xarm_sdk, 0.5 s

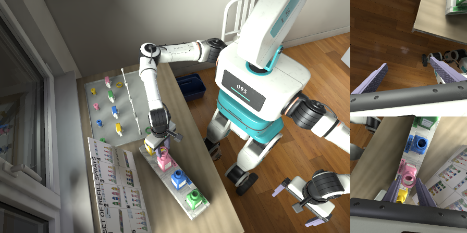R 493 -98 216, 0 0 -100, 99 13 0, 43. L 300 410 254, 0 0 -100, 0 -100 0, 128. Base. Camera 743 298 1168, -36 -43 -83, -75 66 -2
right.set_servo_cartesian([492.5, -98.0, 215.7, 179.8, -0.1, 97.2])
right.set_gripper_position(284)
left.set_servo_cartesian([300.0, 409.8, 253.5, -180.0, 0.0, 0.0])
left.set_gripper_position(850)
base.move(0.0, 0.0, 0.0)

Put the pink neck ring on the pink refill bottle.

right.set_servo_cartesian([492.5, -98.7, 198.0, 180.2, -0.1, 97.2])
right.set_gripper_position(218)
left.set_servo_cartesian([299.9, 410.1, 253.4, -180.0, 0.0, 0.0])
